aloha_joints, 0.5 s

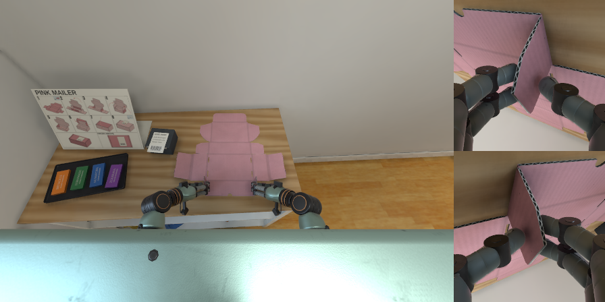R joints -31 3 115 40 -53 -113, 362 -132 56, 51 50 -70, -29 87 40, 8, tips 0 -12 143, 12 13 145, -12 13 145. L joints -30 -4 114 35 -56 -117, 363 103 56, 51 -50 -70, 30 86 -40, 15, tips 0 17 145, 12 -16 146, -12 -16 146. Torso joints 825. Base. Head 0 60. Camera 117 0 770, 50 0 -86, 0 -100 0
[-0.531, -0.076, 1.998, 0.612, -0.977, -2.035, 0.12, 0.000, 0.017, 0.145, 0.012, -0.016, 0.146, -0.012, -0.016, 0.146, -0.540, 0.049, 2.002, 0.694, -0.930, -1.975, 0.07, 0.000, -0.012, 0.143, 0.012, 0.013, 0.145, -0.012, 0.013, 0.145, 0.825, 0.000, 0.000, 0.000, 0.001, 1.042]

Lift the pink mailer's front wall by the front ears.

[-0.528, -0.075, 1.992, 0.614, -0.973, -2.037, 0.14, 0.000, 0.017, 0.145, 0.012, -0.017, 0.146, -0.012, -0.017, 0.146, -0.537, 0.051, 1.998, 0.697, -0.928, -1.976, 0.15, 0.000, -0.018, 0.145, 0.012, 0.016, 0.146, -0.012, 0.017, 0.146, 0.825, 0.000, 0.000, 0.000, 0.001, 1.042]
